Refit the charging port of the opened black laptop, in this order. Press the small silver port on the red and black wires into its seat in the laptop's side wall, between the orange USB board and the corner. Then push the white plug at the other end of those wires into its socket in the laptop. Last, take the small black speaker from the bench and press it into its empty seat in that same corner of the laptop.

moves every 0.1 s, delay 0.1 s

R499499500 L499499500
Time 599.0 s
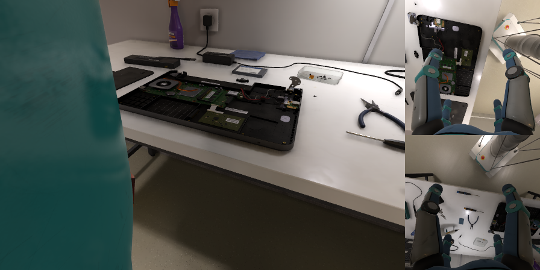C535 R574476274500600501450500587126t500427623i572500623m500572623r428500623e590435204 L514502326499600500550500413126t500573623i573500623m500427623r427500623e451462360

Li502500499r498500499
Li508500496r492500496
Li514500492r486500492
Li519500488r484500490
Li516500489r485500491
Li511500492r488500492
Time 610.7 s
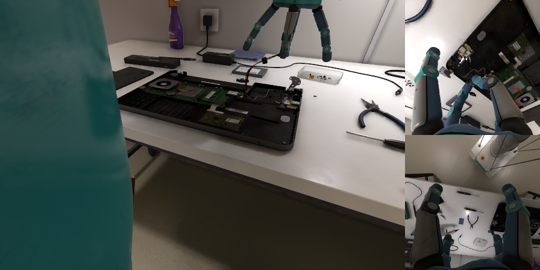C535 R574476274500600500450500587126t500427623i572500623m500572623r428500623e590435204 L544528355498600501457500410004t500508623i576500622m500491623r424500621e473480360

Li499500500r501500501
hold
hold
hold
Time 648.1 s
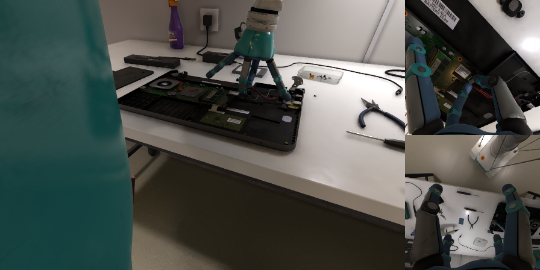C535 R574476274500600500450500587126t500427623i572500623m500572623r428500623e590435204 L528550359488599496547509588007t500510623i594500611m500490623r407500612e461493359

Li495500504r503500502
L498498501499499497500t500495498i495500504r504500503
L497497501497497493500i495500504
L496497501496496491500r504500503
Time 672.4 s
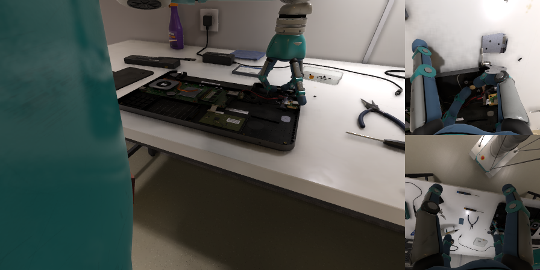C535 R574476274500600500450500587126t500427623i572500623m500572623r428500623e590435204 L549553365501600492598500520011t500512611i591500613m500487612r409500613e477496356

hold
L500500499
hold
hold
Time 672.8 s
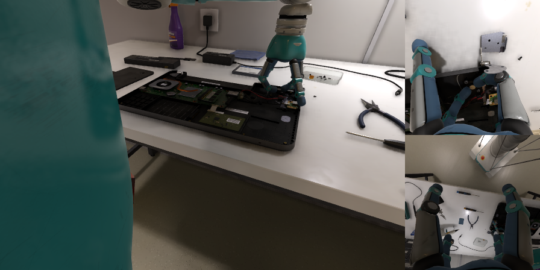C535 R574476274500600500450500587126t500427623i572500623m500572623r428500623e590435204 L549553365501600492598500519011t500512611i591500613m500487612r409500613e477497356

L499500499
hold
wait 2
Lt500499499m500502498
Lt500499500m500500501
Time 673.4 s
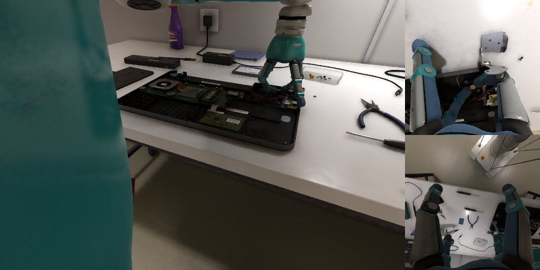C535 R574476274500600500450500587126t500427623i572500623m500572623r428500623e590435204 L549554365501600492598500519011t500512611i591500613m500487611r409500613e477497356

Lt500502500m500498500
Lt500503500m500497500
L500499500t500505500m500496500
Li503500498m500497500r497500498
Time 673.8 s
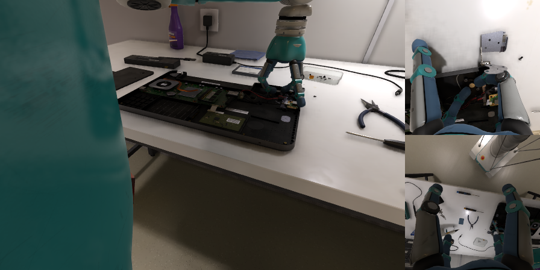C535 R574476274500600500450500587126t500427623i572500623m500572623r428500623e590435204 L549554365501600492598500519016t500514611i591500613m500485611r409500613e477497356

Lt500502500i503500497r497500497
hold
L499496499i503500497r497500497
L498492498
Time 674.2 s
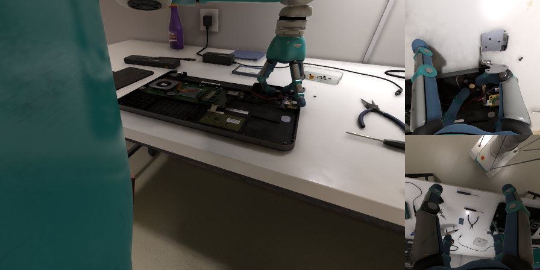C535 R574476274500600500450500587126t500427623i572500623m500572623r428500623e590435204 L550554365501600492598500519020t500516611i591500613m500483612r409500613e477497356

L498491499i502500498r495500496
hold
L499497499
L499498499
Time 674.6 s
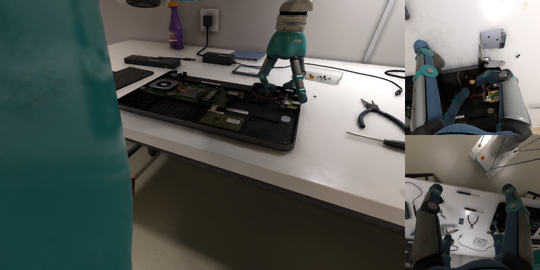C535 R574476274500600500450500587126t500427623i572500623m500572623r428500623e590435204 L549552364501600492598500519020t500516611i589500614m500483612r405500609e477496357

Li504500497
Lt500495500i507500494m500506500r499500499
hold
Lt500495500
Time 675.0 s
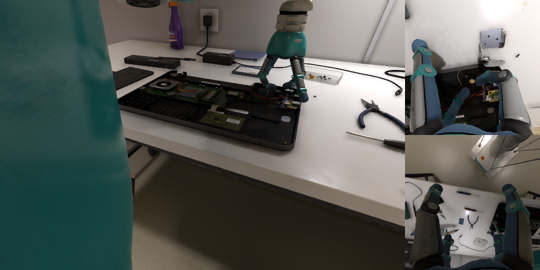C535 R574476274500600500450500587126t500427623i572500623m500572623r428500623e590435204 L549552364501600492598500519013t500513611i593500611m500487612r404500609e477496357

Lt500495500m500506499
Lt500495500m500506500
Lt500495500m500506500
Lt500495500m500506500
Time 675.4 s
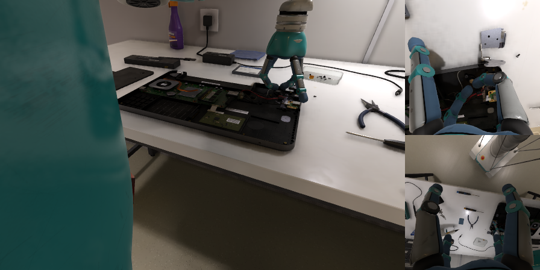C535 R574476274500600500450500587126t500427623i572500623m500572623r428500623e590435204 L549552364501600492598500519000t500507611i594500610m500493612r405500610e477496357

Lt500499499m500502498r499500499
Lt500497498i500500499m500504497r501500500
Lt500497498i499500501m500504497r502500501
L499501500r502500502
L499504500i499500500
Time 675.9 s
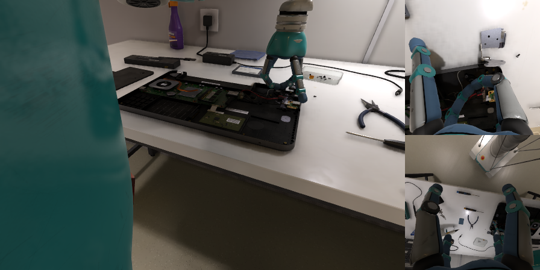C535 R574476274500600500450500587126t500427623i572500623m500572623r428500623e590435204 L549552364501600492598500519000t500505611i592500612m500495611r409500613e477496357

L499507500r499500499
L500508500i499500500
L500509499i497500502
L499512500i498500502r501500501
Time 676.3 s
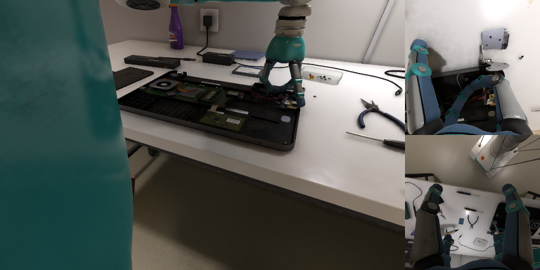C535 R574476273501600501450500587126t500427623i572500623m500572623r428500623e590435204 L549554364502600492598500519000t500504610i591500612m500495610r408500612e477497356

L499513500r503500502
Li498500502r503500502
Lr501500501
Lr503500502
Li499500500
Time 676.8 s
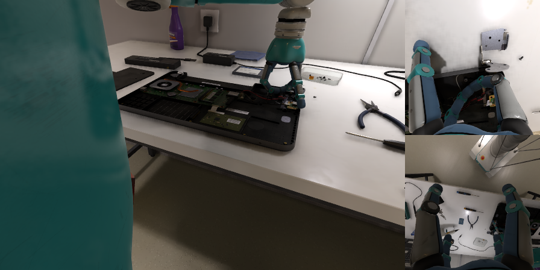C535 R574476274501600501450500587126t500427623i572500623m500572623r428500623e590435204 L550554365502600492598499519000t500504609i589500614m500494609r408500612e477497357

L498509500t500501502i501500499m500502501r503500502
L498505500t500508502i502500498m500495502r499500499
L498500499t500515502i504500497m500487502r497500497
L499495499t500517503m500484502r496500497
L499487500t500516503i505500496m500483502r496500496
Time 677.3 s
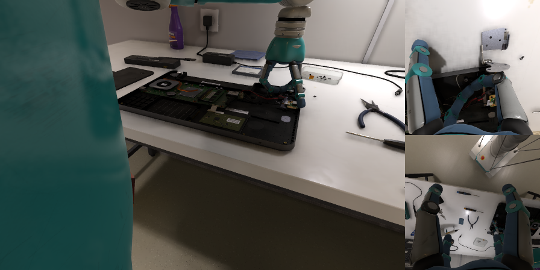C535 R574476274500600500450500587126t500427623i572500623m500572623r428500623e590435204 L549554364501600492598500519010t500512609i592500612m500489610r407500611e477497356

L500479500t500508501m500491501r497500498
L500474499t500502500m500497501
L500471499r499500499
L499472500i501500499
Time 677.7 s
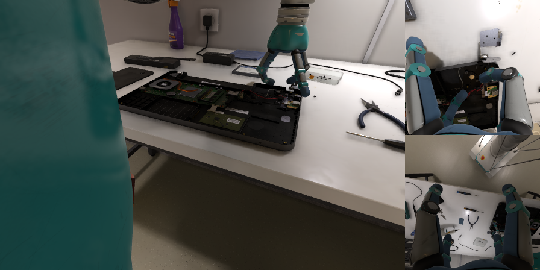C535 R574476274500600500450500587126t500427623i572500623m500572623r428500623e590435204 L549544364501600492598500519031t500523611i595500609m500478611r404500609e477492358

L499477499
L499485499
L500493500
hold
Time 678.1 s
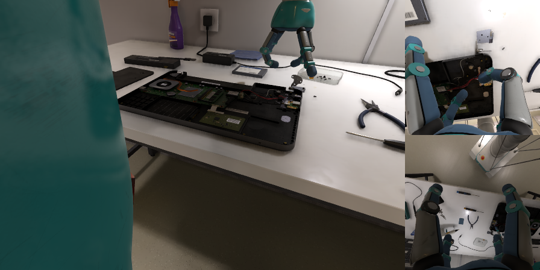C535 R574476274500600500450500587126t500427623i572500623m500572623r428500623e590435204 L549538364501600492598500519031t500522611i596500608m500478611r405500610e477489358

hold
hold
hold
hold
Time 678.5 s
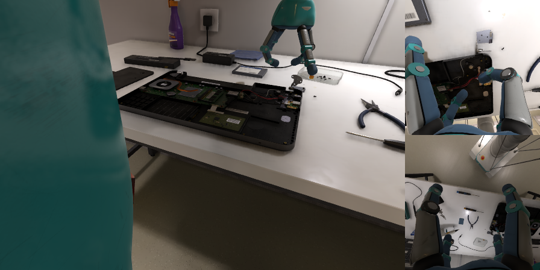C535 R574476274500600500450500587126t500427623i572500623m500572623r428500623e590435204 L549538364501600492598500519031t500522611i596500608m500478611r405500610e477489358

L499498499
hold
hold
L499499500
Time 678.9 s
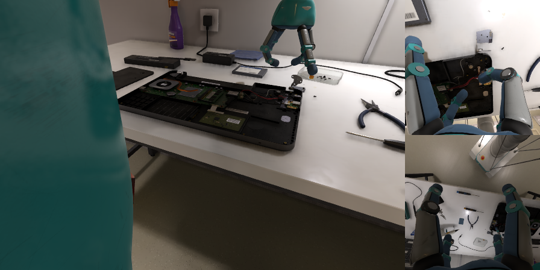C535 R574476274500600500450500587126t500427623i572500623m500572623r428500623e590435204 L549538364501600492598500519031t500522611i596500608m500478611r405500610e477489358

done
